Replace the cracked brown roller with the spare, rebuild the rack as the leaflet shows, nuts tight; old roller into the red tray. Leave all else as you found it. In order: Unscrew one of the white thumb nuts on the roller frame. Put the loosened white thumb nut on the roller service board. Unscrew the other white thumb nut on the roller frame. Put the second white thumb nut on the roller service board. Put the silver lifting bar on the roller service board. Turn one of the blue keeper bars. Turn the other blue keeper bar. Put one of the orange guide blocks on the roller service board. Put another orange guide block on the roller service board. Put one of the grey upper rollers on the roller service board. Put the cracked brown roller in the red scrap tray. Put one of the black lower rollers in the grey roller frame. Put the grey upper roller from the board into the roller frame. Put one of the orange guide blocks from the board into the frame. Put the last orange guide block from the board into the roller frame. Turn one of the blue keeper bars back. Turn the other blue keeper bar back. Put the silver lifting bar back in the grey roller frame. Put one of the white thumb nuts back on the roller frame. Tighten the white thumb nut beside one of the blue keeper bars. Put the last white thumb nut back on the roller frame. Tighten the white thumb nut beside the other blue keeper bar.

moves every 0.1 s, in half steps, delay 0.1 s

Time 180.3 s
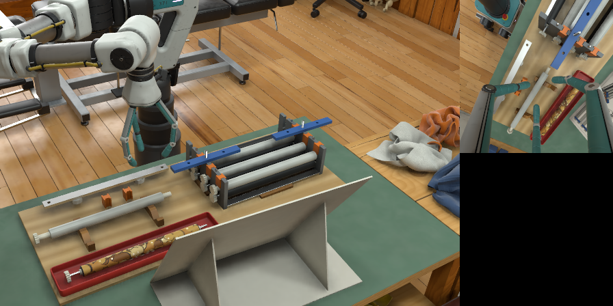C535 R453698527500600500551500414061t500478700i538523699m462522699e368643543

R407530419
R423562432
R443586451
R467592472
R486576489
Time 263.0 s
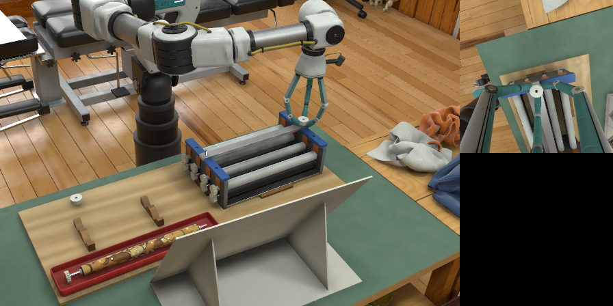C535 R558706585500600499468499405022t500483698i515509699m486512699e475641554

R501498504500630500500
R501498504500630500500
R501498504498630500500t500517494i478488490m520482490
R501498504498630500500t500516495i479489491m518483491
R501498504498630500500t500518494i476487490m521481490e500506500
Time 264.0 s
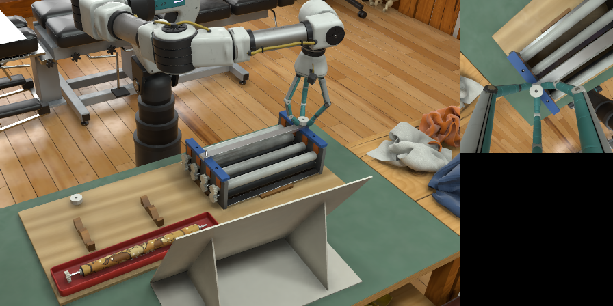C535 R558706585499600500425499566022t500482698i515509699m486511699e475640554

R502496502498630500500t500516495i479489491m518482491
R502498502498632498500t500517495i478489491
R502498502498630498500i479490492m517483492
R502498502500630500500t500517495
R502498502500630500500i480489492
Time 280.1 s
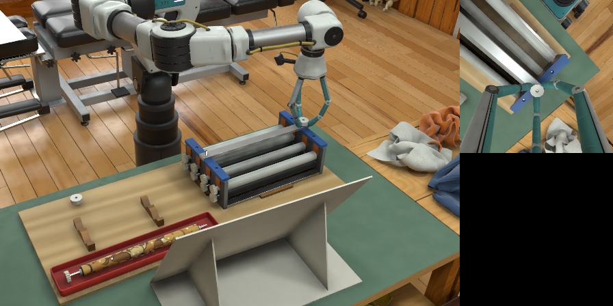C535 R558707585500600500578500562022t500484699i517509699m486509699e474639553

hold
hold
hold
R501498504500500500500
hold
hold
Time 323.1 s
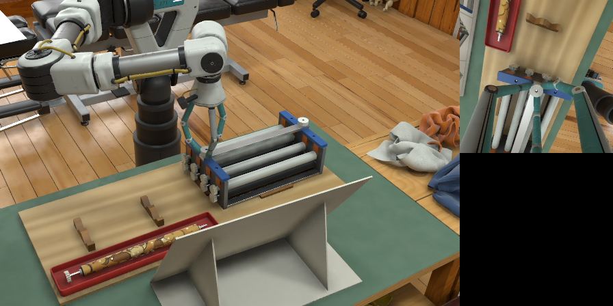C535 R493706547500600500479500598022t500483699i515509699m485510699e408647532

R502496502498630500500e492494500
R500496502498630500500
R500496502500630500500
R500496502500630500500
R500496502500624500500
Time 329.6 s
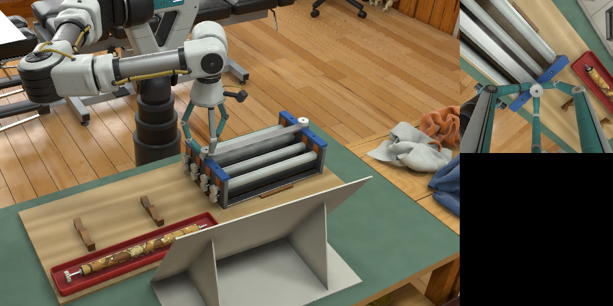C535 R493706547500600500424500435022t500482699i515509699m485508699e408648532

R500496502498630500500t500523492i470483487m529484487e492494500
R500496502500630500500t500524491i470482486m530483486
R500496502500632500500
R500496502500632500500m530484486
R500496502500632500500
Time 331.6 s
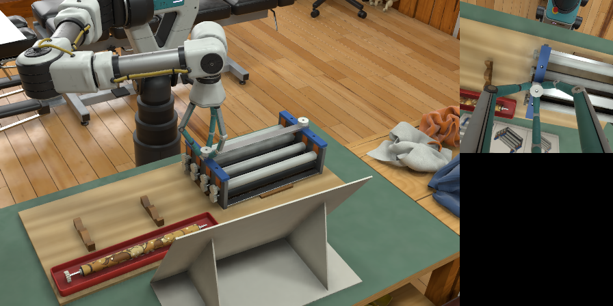C535 R493707546500600500597500523022t500482699i516509699m485509699e407646532

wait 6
R501494504500496500500t500508498i488493496m511494496
R501494504500486500500t500501500i500500501m500500501
R501496504500450500500t500499500i501500500m499501500
R501496504500412500500t500499500i501501500m499501500
R502498502500384500500t500498499i502500499m499502499
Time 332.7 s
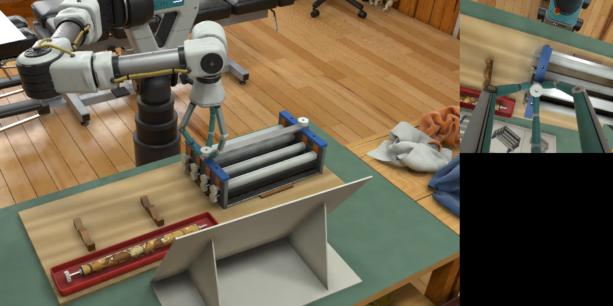C535 R493706546500600500592500538026t500480699i517510700m482509700e407646532

R502498502500372500500t500498499i503501499m499502499
R500498502500370500500t500496500i503501500m498502500e496500501
R500498502500370500500t500498500i502501500m498501500
R500498502498370500500i502501500m498501500
R502498502500370500500t500499500m498501500
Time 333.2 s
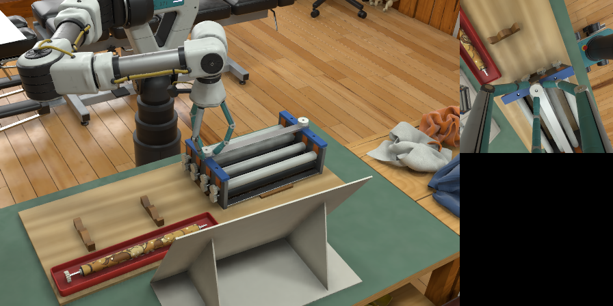C535 R493706546500600500523500597033t500476699i520511699m481512699e407647532

R502498502500370500500t500499501i501501500
R501498504500370500500
R499498504500370500500
R499498504500368500500e492500500
R502496502500370500500
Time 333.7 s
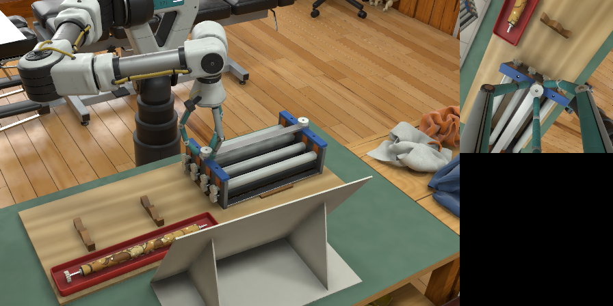C535 R493706547500600500432500574036t500475700i521512699m479512699e408648532

R502496502500370500500
R502498502500370500500
R500498502500368500500
R500498502500370500500
R501498504500370500500
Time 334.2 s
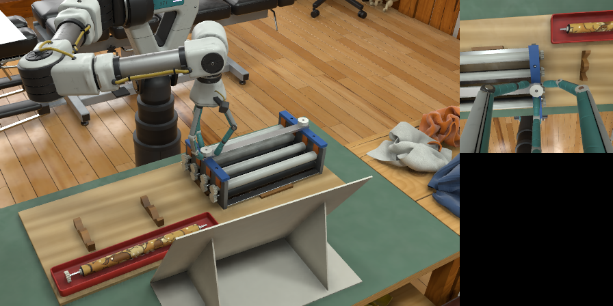C535 R493706546499600500401500485036t500475700i521512699m479512699e408648532

R501498504500370500500
R502498502500368500500e492500500
R500498502500370500500
R500496502500370500500
R501498504500370500500
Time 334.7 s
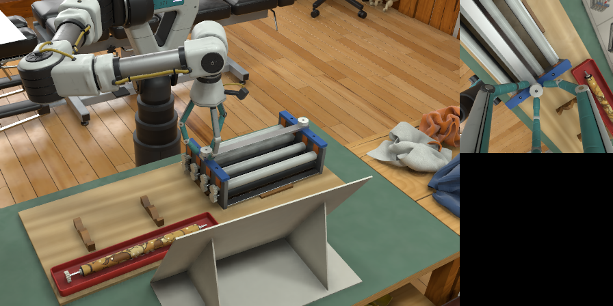C535 R493706546500600500457500410036t500475700i521512699m479512699e408648532

R502498502500370500500
R502498502500370500500
R500498502500370500500
R500498502500370500500
R500498502500370500500
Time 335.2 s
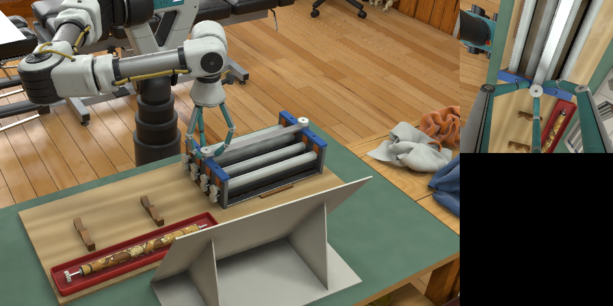C535 R494706546500600500542500409036t500475700i521512699m479512699e408649532

R502496502500368502500e498498500
R502498502500376502500
R501498504500412502500
hold
R502498502500486500500
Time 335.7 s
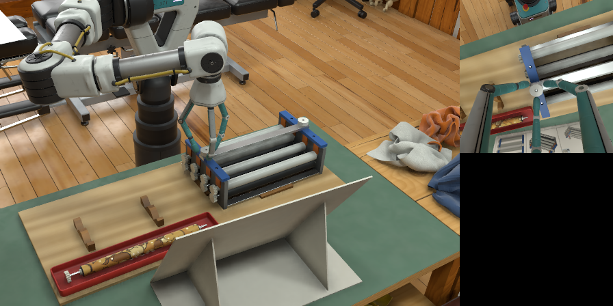C535 R493706546500600500598500481036t500475700i521512699m479512699e408649532

R502496502
hold
Rt500503500i498499500m501499501
R500498502500504500500t500505500i496498500m503498501
R500500502500514500500t500505500i496498500
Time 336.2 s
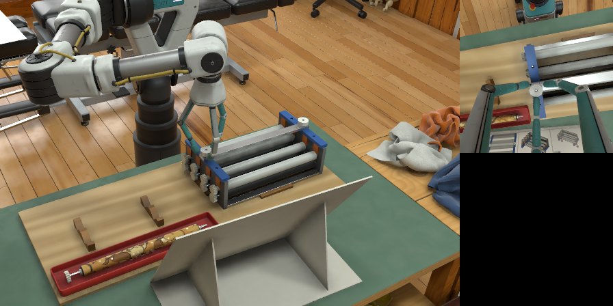C535 R493706546500600500599500484032t500478700i520511699m480512700e408649532

R500500502500552500500t500505500i496498500m505497500
R501498504500592500500t500505500i496498500m505497500
R501498504498622500500t500501500i500501500m505497500
R501498504498632500500t500506498i493496498m507495497e496496499
R502498502500634500500t500516494i481490493m518488492
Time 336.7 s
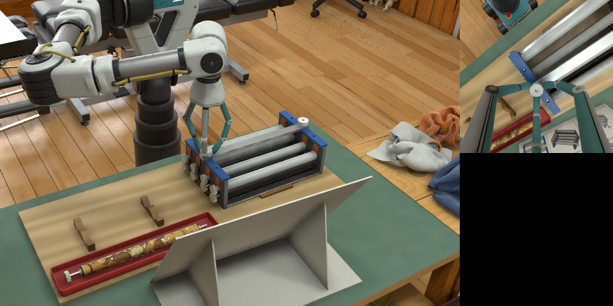C535 R493706546500600500576500435026t500481700i518510700m484510701e408649532

R502498502500634500500t500525490i471483487m529482486
R502498502500636498500t500525490i470483486m530481485
R502496502498636500500
R502496502498636500500i470482486
R504496501500636500500m530483486e496496501
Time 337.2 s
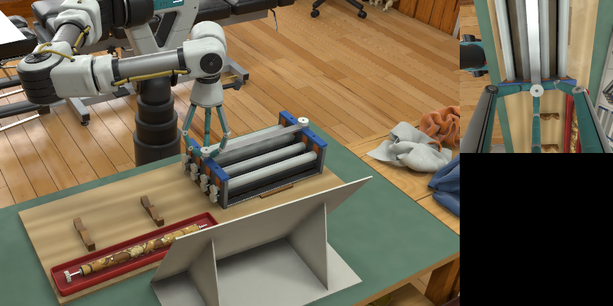C535 R493707547500600500486500401022t500483699i516509699m485509699e407649531

R502496500500636500500
R502496500500636500500
R502496500498636500500
R502496500498636500500
R500496500498634500500
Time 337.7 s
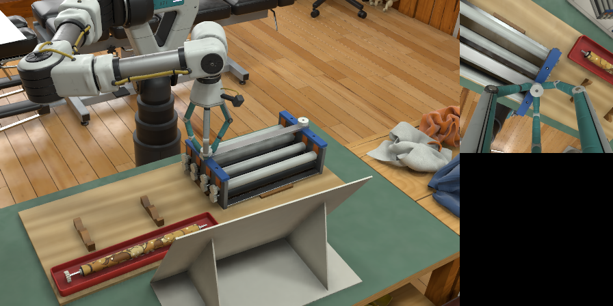C535 R493707547500600500408500460022t500483699i516509699m485509699e408648532

R500496500500634500500e494496501
R500496500500636500500
R500496500500636500500
R500496502498636500500
R500496502500632500500
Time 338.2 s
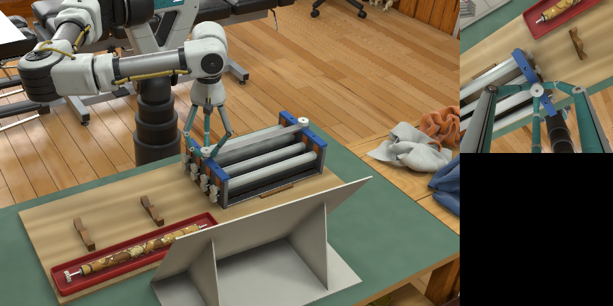C535 R494707547500600500417500556022t500484699i516509699m485509699e407648532

R500496502500620500500
R500496502500604500500e496494499
R500496502500592500500
R499496504500588500500
R499496504500586500500
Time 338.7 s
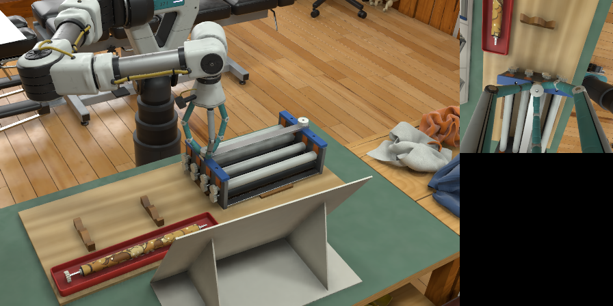C535 R494707546500600500492500600022t500484699i516509699m485509699e407647531

R499496504500586500500
R499496504500586502500
R499496504500586500500
R499496504500586500500i470481485m530484486
R499496504500586500500
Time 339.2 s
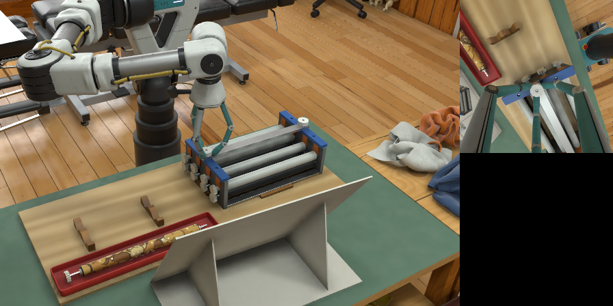C535 R494707546500600500548500588022t500483699i516509699m485509699e407647532

R499496504500586500500
R501496504500586502500
R501496506500586500500e498494502
R501496506500582500500i469483485m528481486
R501496506500558500500
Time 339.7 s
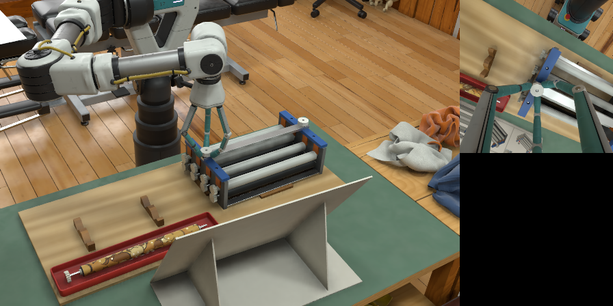C535 R493707546500600500594500535022t500483699i517508699m487510699e407646532

hold
hold
Rt500523492i468484486m527480487
hold
R501498504500500500500
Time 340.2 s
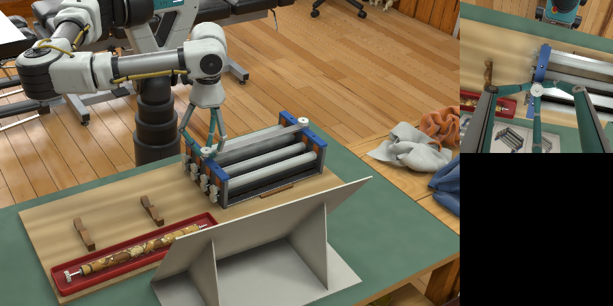C535 R493707546500600500597500523022t500484699i517508699m486510699e407646532

Ri467485485
hold
hold
R502498502
Rm526479486
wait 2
Rt501522492i468486486m525481488
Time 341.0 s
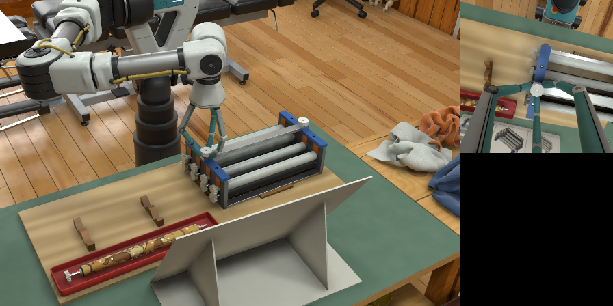C535 R493707546500600500597500523022t500483699i517508699m486509699e407646532

R501496504500498500500t500511497i484493495m512491495
R501496506498488500500t500499500i500500501m500500501
R501496506498450500500i501500500m499500500
R501496506498410500500t500499500i501501500m499500500
R501498504500382500500t500499499i502501499m499501499
R502498502500372500500t500498499i503501499m499502499
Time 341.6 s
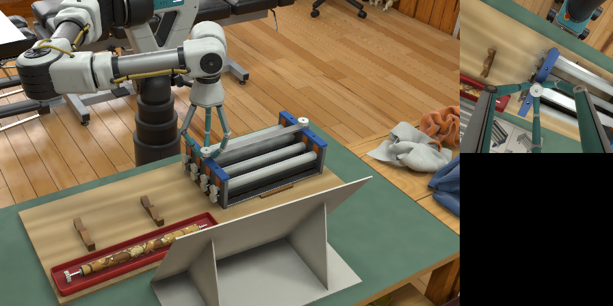C535 R493707546500600500584500554027t500481699i519510700m483510700e407647532

R502498502500370502500t500495500i503502500m496503500
R502498502500368502500t500495500m496502500
R499498504500368500500t500497501e496500501
R500498502500368500500i500501500
R500496502500370500500m499499500
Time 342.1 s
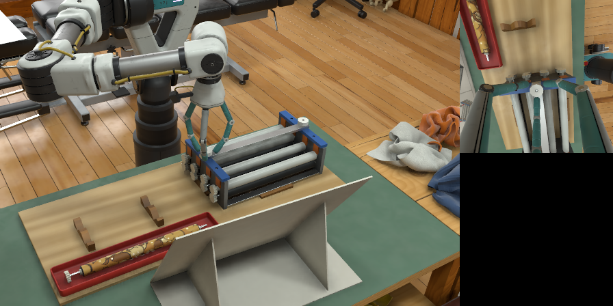C535 R493707546500600500502500600036t500475699i522512699m479513699e408648532

R501498504498370500500
R501498504500368500500
R501498504500368500500
R500496502500368500500
R502498502500368500500
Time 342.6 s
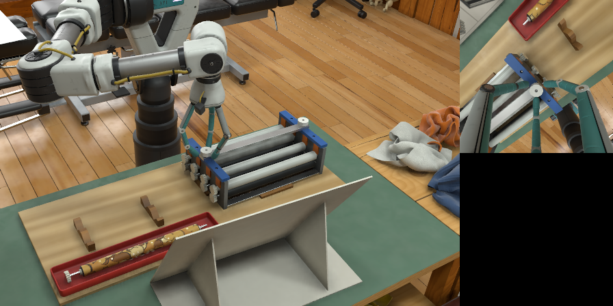C535 R493707547500600500413500549036t500475699i521512699m478512699e408648532

R500498502500368500500e492498500
R500498502500376500500
R502498502500414500500
R502498502500454500500
hold
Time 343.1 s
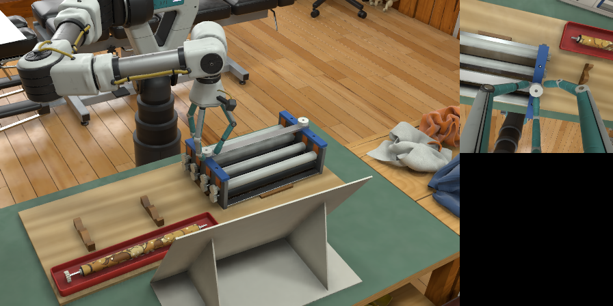C535 R493707546500600500403500474036t500475699i521512699m478512699e408648532

hold
hold
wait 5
R501498504498504500500t500505500i496498500m504498500
R501498504498512500500
R501498504498538500500t500505500i496498500
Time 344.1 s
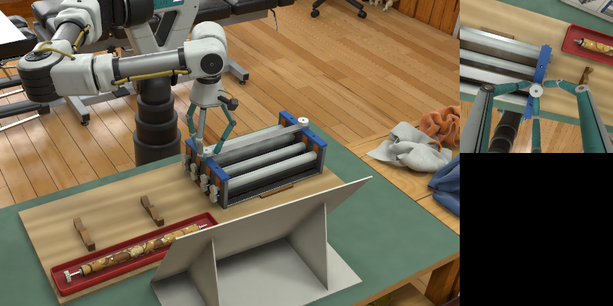C535 R493707546500600500403500474032t500478699i520511699m480511699e407648532

R499498504500564500500t500505500i496498500m504498500
R500498502500584500500t500501500i496498500
R500498502500592500500i500501500m504498500
R500498502500592500500t500506498i494498498m504497498
R501498504500592500500t500515495i482492494m515489494
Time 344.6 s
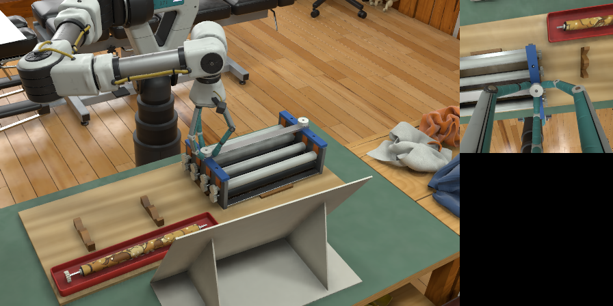C535 R493707546500600500403500525026t500480700i518509700m485511700e407648532

R502498502500592500500t500520493i477487491m519484491
R502498502500594500500t500520493i477488491m518482491e496496499
R500498502500594500500t500522492i473487489m520479490
R500496502498594500500t500524491i470486487m521477488
R500496502500594500500t500525491i468485486m522475487
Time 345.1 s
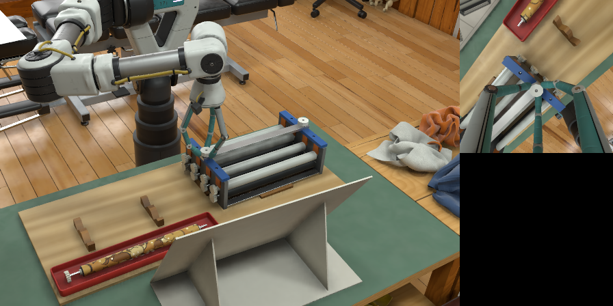C535 R493707547500600500436500577022t500482699i516507699m489512698e407648532

R500496502500590500500i468486486m521474487
R500498502500574500500m520473487
R498498502500554500500
R498496502500540500500i466489486m518471488
R498496502500534500500m516470488
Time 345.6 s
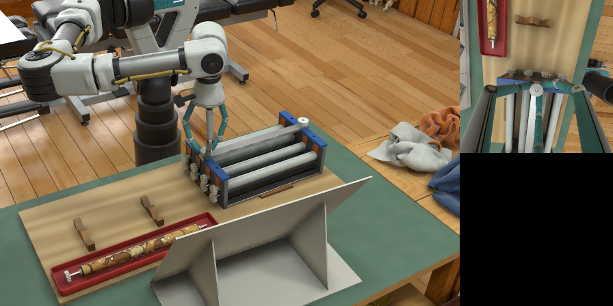C535 R494707547500600500493500600022t500482699i518506699m491513698e407648532

R500498502500498500500
Ri465491486m516468487
hold
Rt501525491m516467487
hold
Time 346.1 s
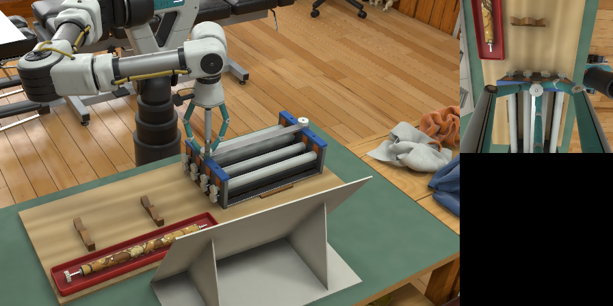C535 R494707547500600500494500600022t500482699i517507699m489512698e407648532

Rt501523492i471489488m519474488
Rt500510497i486496496m509489496
Rt500499500i500500501m499500500
Ri501501500m499500500
Rt500498500i501501500m498500500
Rt500498500i501501499m498500500
Rt500496500i503502500m496500500
Rt500495500i504504500m491500500
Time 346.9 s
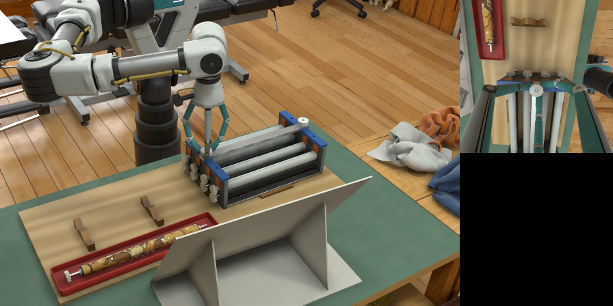C535 R494707547500600500494500600028t500479699i519508699m487515699e407648532

Ri503504500m491500500
Rm494499500
hold
Ri500501500
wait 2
R501474504t500495501i504503501m496502501
